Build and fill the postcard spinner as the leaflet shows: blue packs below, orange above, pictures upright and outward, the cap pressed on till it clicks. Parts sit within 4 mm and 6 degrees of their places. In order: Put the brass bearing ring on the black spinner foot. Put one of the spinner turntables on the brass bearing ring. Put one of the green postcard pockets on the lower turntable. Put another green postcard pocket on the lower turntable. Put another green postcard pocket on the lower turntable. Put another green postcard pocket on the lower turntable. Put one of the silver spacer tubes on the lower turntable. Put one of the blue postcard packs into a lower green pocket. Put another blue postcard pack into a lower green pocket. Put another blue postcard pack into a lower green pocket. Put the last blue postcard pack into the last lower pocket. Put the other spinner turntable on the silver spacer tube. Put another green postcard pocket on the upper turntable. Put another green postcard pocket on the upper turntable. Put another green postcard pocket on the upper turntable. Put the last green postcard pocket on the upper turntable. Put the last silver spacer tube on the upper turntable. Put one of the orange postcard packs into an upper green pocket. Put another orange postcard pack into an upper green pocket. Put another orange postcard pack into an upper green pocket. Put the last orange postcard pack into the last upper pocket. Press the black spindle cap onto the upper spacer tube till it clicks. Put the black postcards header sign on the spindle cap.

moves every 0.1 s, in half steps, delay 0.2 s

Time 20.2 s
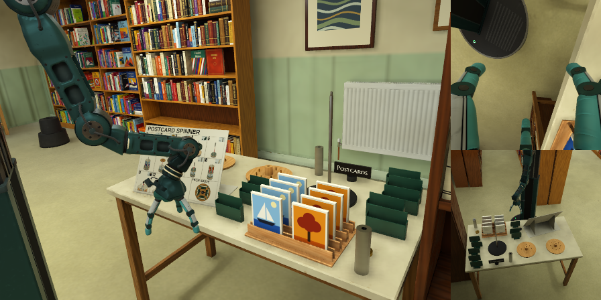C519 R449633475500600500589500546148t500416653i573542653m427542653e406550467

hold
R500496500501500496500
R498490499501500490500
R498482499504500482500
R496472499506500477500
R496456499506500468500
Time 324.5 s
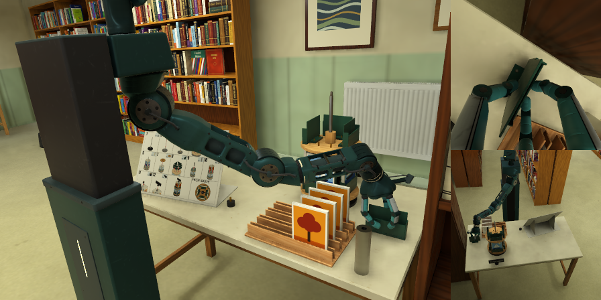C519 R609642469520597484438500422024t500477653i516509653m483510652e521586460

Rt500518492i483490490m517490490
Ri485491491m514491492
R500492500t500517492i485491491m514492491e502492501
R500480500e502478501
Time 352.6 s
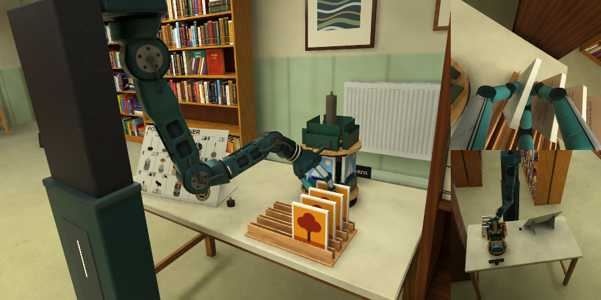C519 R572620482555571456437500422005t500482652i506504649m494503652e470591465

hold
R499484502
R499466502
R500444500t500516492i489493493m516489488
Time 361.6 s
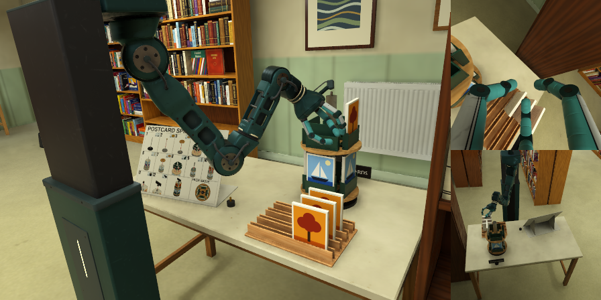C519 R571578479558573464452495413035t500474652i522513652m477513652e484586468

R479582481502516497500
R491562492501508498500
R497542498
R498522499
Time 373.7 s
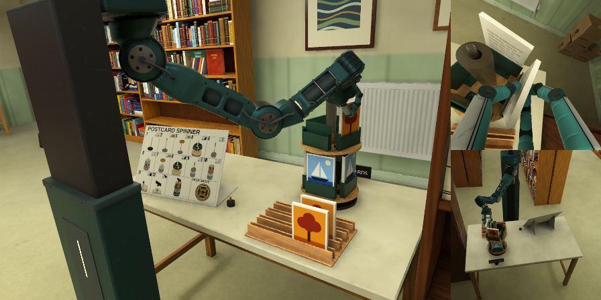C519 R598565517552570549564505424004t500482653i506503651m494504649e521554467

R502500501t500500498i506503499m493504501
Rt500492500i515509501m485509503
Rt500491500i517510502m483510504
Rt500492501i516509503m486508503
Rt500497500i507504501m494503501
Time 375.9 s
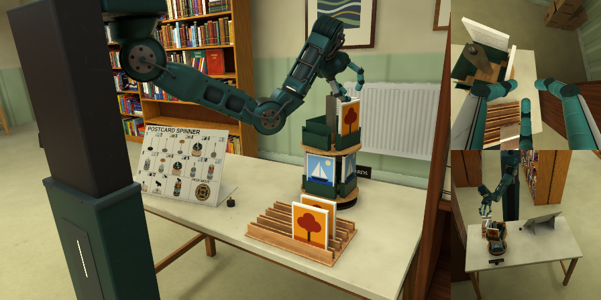C519 R588550499558580515526499403036t500474652i523513652m478513652e520557467

R438580427498560496500
R438580427501556496500
R437580429501552496500
R438578430500550493500
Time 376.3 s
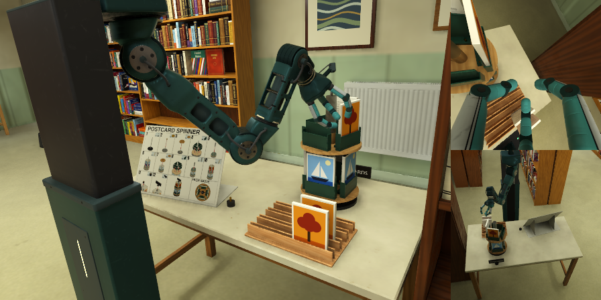C519 R575567483560579489483499401036t500474652i523513652m478513652e501576466

R439578433497546491500
R439582433495544489500
R443582438493538488500
R456580454493526488500
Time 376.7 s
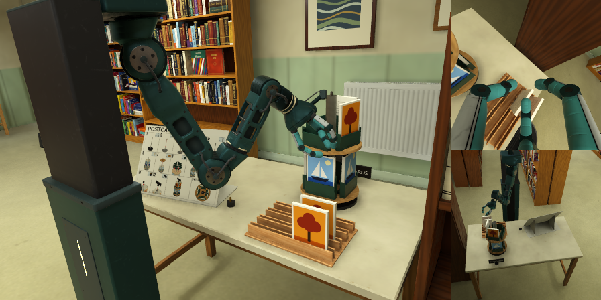C519 R560586466557575465448500415036t500474652i523513652m478513652e477589462

R471572471494516491500
R487556487
R495540497498504499500
R500520500
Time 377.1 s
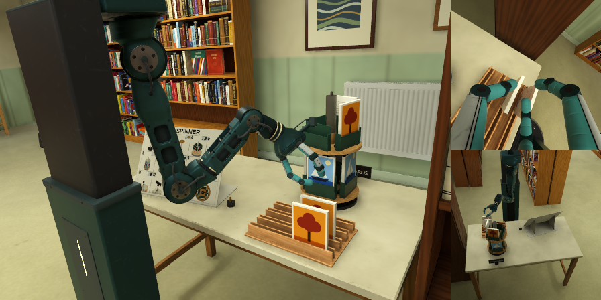C519 R555598461556571457439500420036t500474652i523513652m477513652e458593458

hold
R500500500
hold
R500504500
R502518501
R502538501502502501500
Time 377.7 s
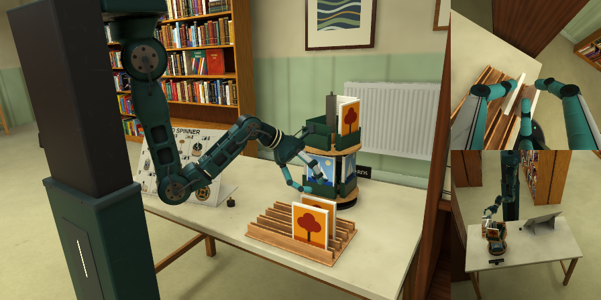C519 R555601461556570457439500421036t500474652i523513652m478513652e456593457

R500560500
R500568500
R500562500
R500548500t500503500i498499500m503498500
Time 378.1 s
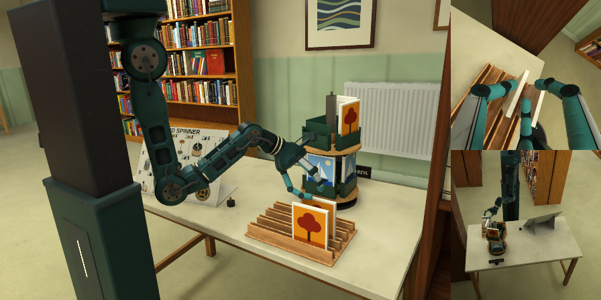C519 R555610461555571457438500422036t500474652i523513652m478513652e452594456

R500534500500500500500t500505500i496498500m504498500
R500522500m504498500
R500512500t500505500i496498500m504497500
Rt500505500i496498500m504497500
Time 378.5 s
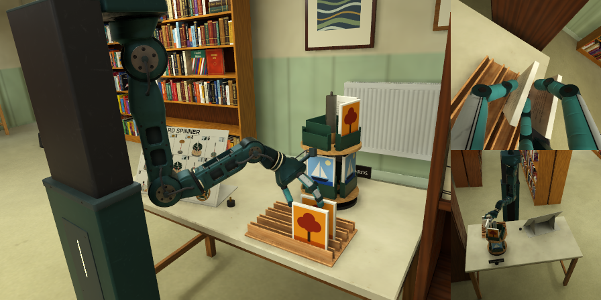C519 R555620461555571456438500422028t500478652i520512652m481511652e450594456

Rt500505500i496498500m504497500
Rt500505500i496498500m505497500
Rt500505500i496498500m505497500
Rt500501500i496498500m505497500
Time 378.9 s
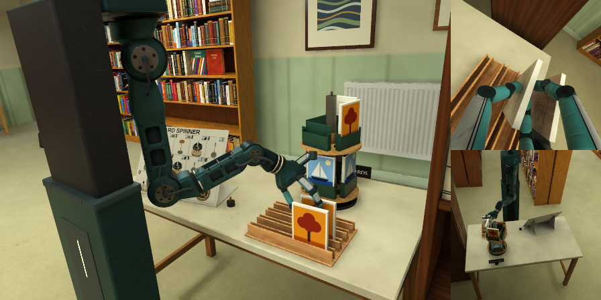C519 R555620461555571456438500422019t500483652i517510652m485509653e450594456

Rt500499499i496498500m500500499
Rt500499499i495497500
Ri495497500
Ri495497500
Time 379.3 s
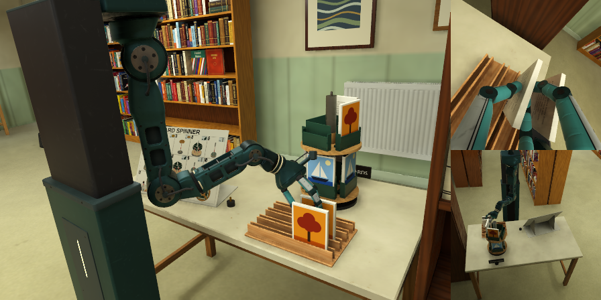C519 R555620461555571456438500422015t500482653i513507653m487508653e450594456

Ri494497499
Ri494496499
Ri497498498
Rt500508496i491495494m507496496
Rt500514493i485491489m514492492
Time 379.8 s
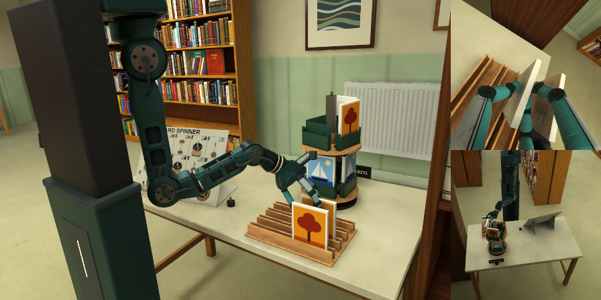C519 R555620461555571456438500422013t500481653i509505654m486508652e450594456

Rt500517492i481489487m518490490
Rm512493493
Ri484490489m509495495
Ri483490488m511494493
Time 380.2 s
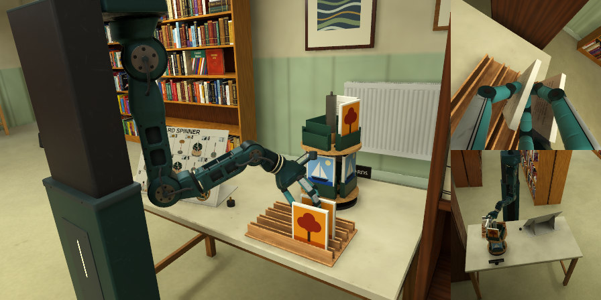C519 R555620461555571457438500422005t500483652i506504651m493504649e450594456

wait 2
R500482500
R500462500
R500436500
R499418502
R499400512498502499500
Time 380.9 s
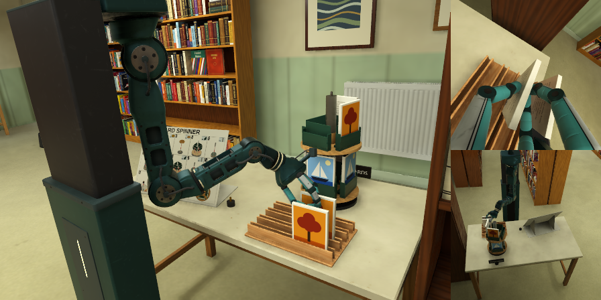C519 R555613461555571457438500421005t500483652i506504651m493504649e452594456

R501390524495502497500
R505386544493504496500
R508390560491506496500
R511394574491508496500
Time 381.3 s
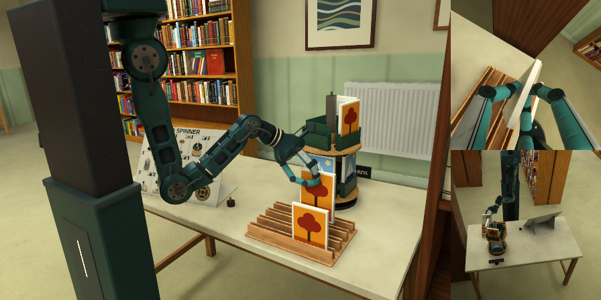C519 R555594464556569455438500422005t500482652i506503651m493504649e463593460

R510396579492510497500
R510400583495512497500
R509404588497512498500
R507408591498512496500
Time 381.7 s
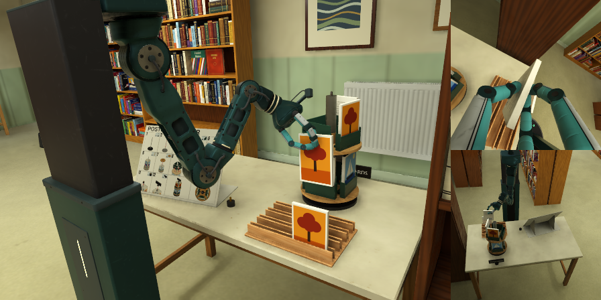C519 R557572479555565447433497426005t500482652i506503651m493504649e481585477

R506410593499514494500
R508414596500514493500
R512416597501514491500
R520422597502512489500
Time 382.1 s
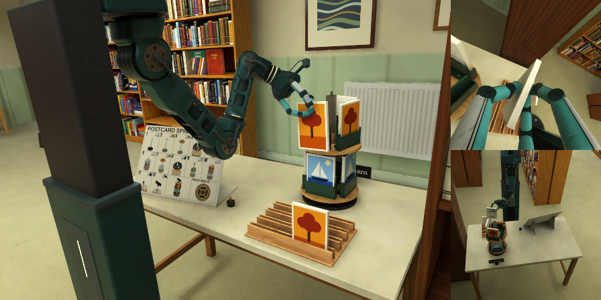C519 R558552498551562441426498433005t500482652i506503651m493504648e491570498

R525432596501512488500
R531460583499508490500
R532488567500506493500
R524514540501502496500
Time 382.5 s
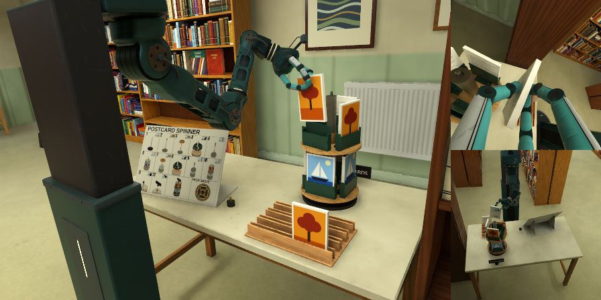C519 R563537518550559436420504441005t500482652i506503651m493504648e494554513

R512526518
R502522504
hold
R498500499
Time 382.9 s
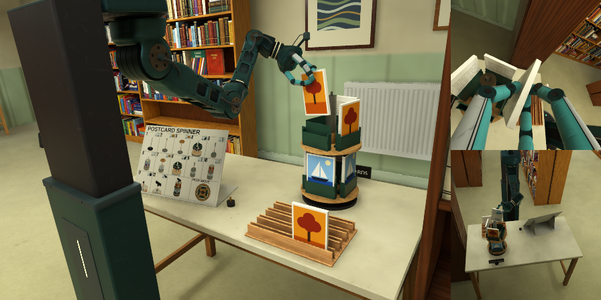C519 R567540526550558435419506442005t500482652i506503651m493504648e494552514

hold
R499502497498500499500
R498510496498498499500
R493518496496496499500
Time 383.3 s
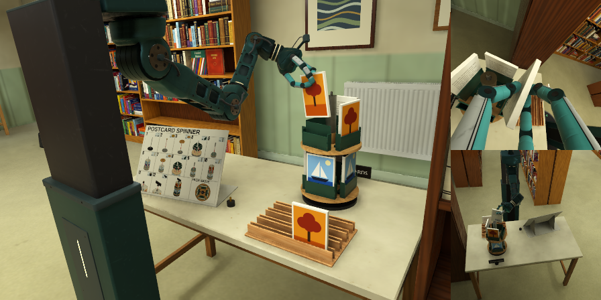C519 R567540526550557435419506442005t500482652i506503651m493504648e494553514

R494526498
R497528501
R503530502
R508528503
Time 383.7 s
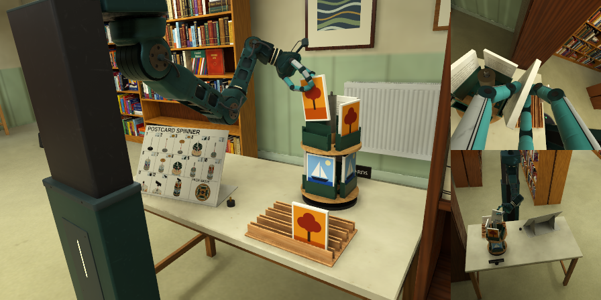C519 R566544525552556435420505440005t500482652i506503651m493504648e492557512

R506526502
R502522504
R497516508
R493510510
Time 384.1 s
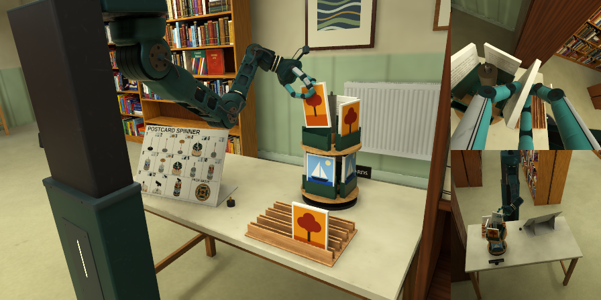C519 R567550526552556435420505440005t500482652i506503651m493504648e491559511

R493506510502500501500
R496504507503500502500
R502502497510500507500
R507504486515500510500
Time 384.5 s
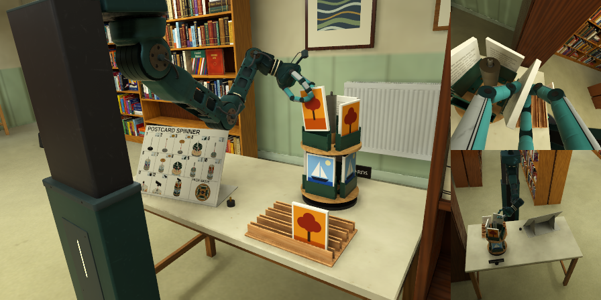C519 R566553528551557436420505441005t500482652i506503651m493504648e491559511

R513508480517500511500
R512516482515500510500
R508526484512500508500
R503534488
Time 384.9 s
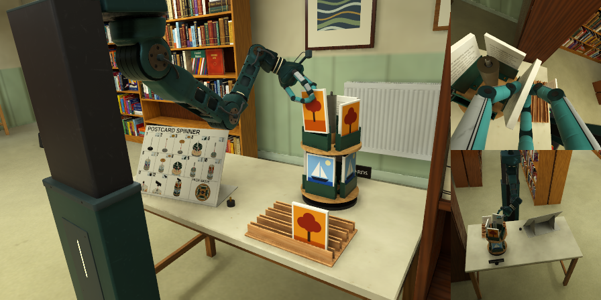C519 R568555525547567443419506441005t500482652i506503651m493504648e494559508

R503534492
R501532496
R499526497
R501520498
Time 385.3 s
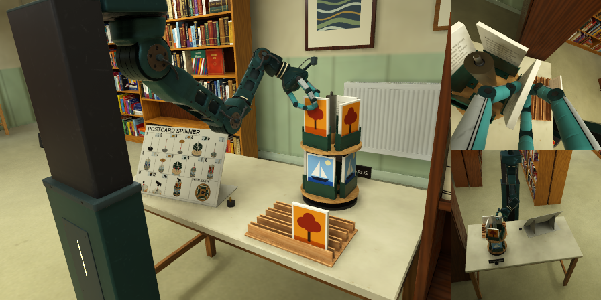C519 R569561523546569444419506441005t500482652i506503651m494504648e494563505

R500510500
R500504500
hold
hold
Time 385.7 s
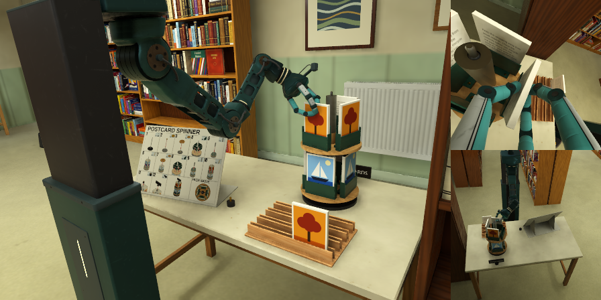C519 R569565523546569444419506441005t500482652i506503651m494504648e493564504

R502500494500490500500
R506500487500478500500
R515500477500466500500
R522500471500456500500
R527502467500450500500
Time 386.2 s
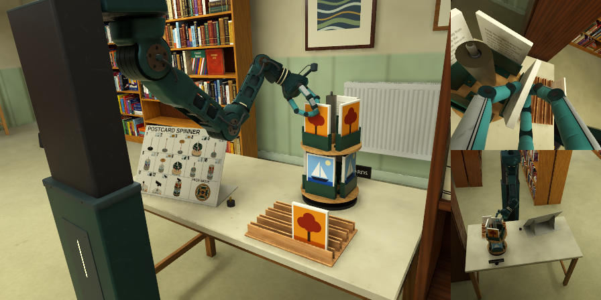C519 R571565521553569451429506430004t500482653i506503651m494504648e492568500

R530500469500446500500
R532500473500446500500
R534500477500446500500
R537502481499446502500
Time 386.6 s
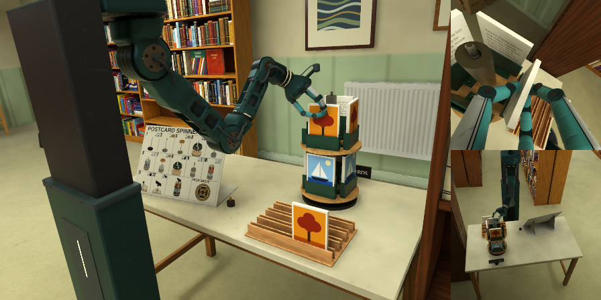C519 R576565516566569471455506411004t500482653i506503651m494504648e494574488

R540500483499446502500
R542500487502446501500
R542500492502444501500
R543502497500444500500
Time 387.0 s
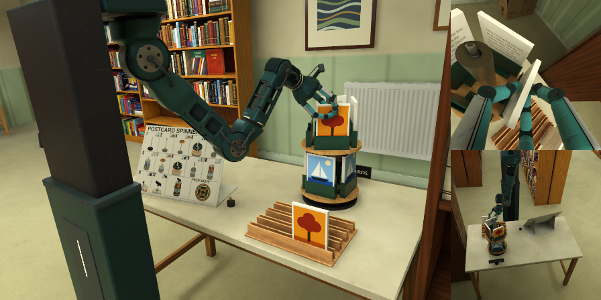C519 R583565513572569498493505400004t500482653i506503651m494504648e501574477

R543502500499444502500
R543500504499444502500
R543500507500444500500
R540502512502446501500
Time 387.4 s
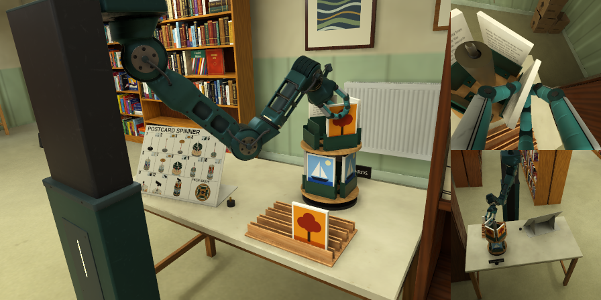C519 R593565514565570530537505407004t500482653i506503651m494504648e511567469

R536500514501450503500
R531500515499454502500
R527500518500460500500
R520500513500468500500
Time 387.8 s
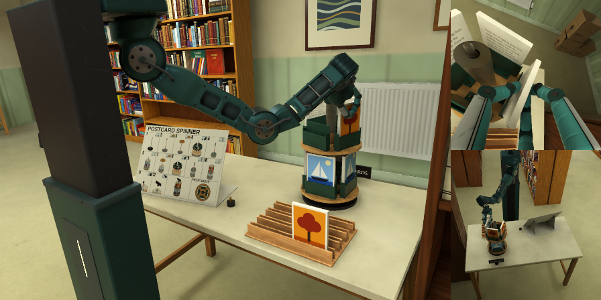C519 R599565517551570550565506424004t500482653i506503651m494504648e523551466

R512500511500478500500
R507500507498486499500
R506500506498490499500
hold
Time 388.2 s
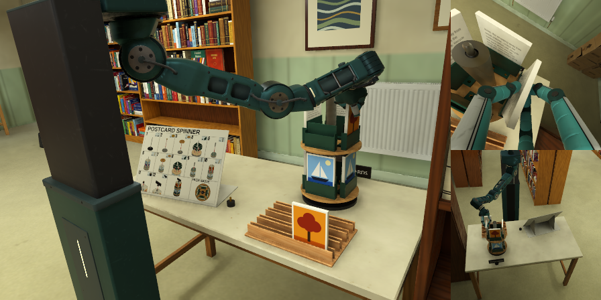C519 R603565520539570560580506441004t500482653i506503651m494504648e530538466

hold
hold
hold
Rt500508497i491495495m505497497
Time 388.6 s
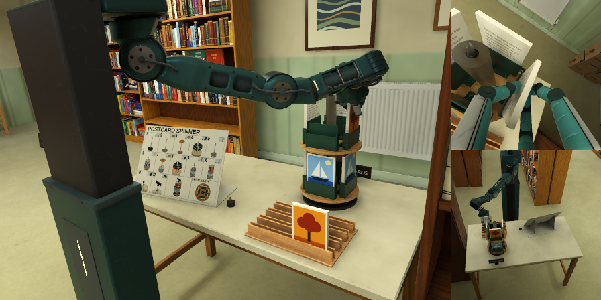C519 R603565521538570561582505443005t500482653i506504652m494504649e531535467

R500498500t500499500i499500500m501500500
Ri501500500m499500500
Rt500499500i501501500m499501500
Rt500499499i502501499m498501499
Rt500498499i502501499m498501499
Rt500492499i513507500m490505502
Rt500491500i516509501m488507504
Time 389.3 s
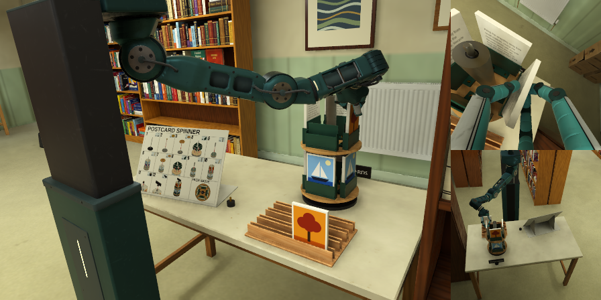C519 R603565520538570561582505442011t500478652i509505651m491505648e531535467

Rt500494500i513507501m489507503
Rt500500501m493504502
Rt500503500m496502501
hold
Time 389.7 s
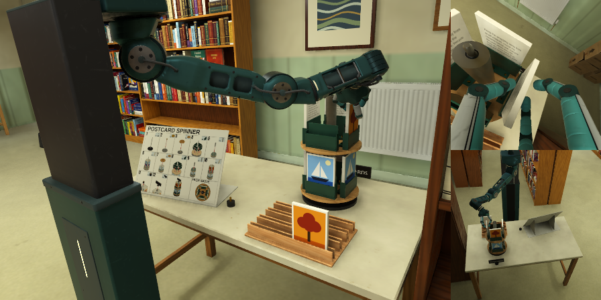C519 R603565521538570561582505442035t500471653i522513652m480512652e531535467

hold
R500486500
R500468500
R500444500
R497428501
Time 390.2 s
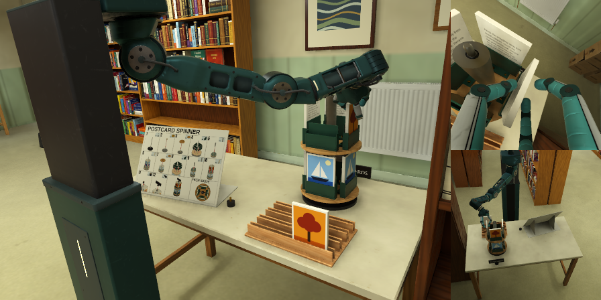C519 R603563521538570561582505442035t500474652i523513652m478513652e531534467

R498414499
R500412493498502499500
R503430471492512497500
R503456449488524497500
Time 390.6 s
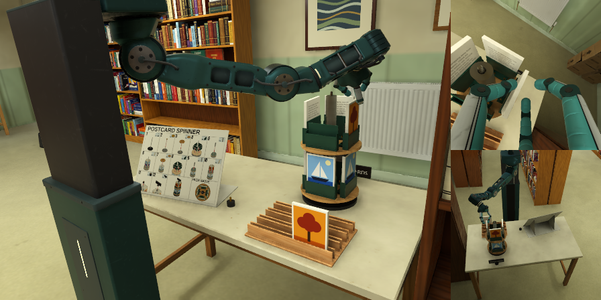C519 R603545520539570560581505442035t500474652i523513652m478513652e533527467

R498492431485536497500
R489520423484542499500
R476546420485548504500
R465556419488552507500
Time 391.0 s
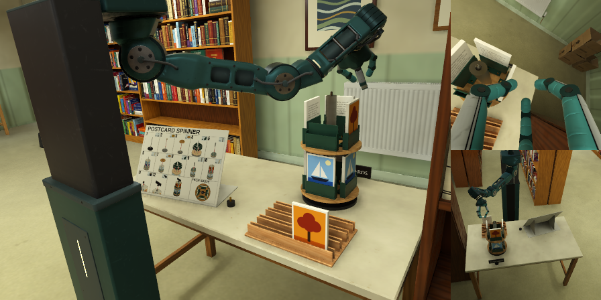C519 R603542506552575542566497425035t500474652i523513652m478513652e531536463

R453564419493556507500
R445566420496556507500
R437566425498556506500
R430564428501558506500
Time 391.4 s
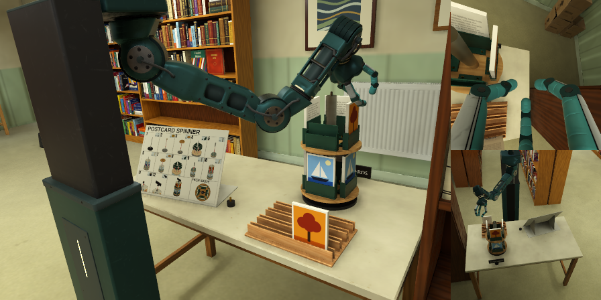C519 R595553490559579518536494407035t500474652i523513652m478513652e520557460

R427564430504558505500
R425562431505556503500
R423562432506554502500
R421560435508552503500
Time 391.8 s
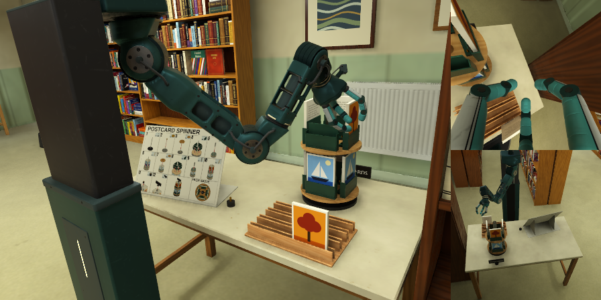C519 R578568472558581493491497400035t500474652i523513652m478513652e504574458

R418562439507548504500
R419566441506544506500
R423570446504538508500
R427572454502534508500
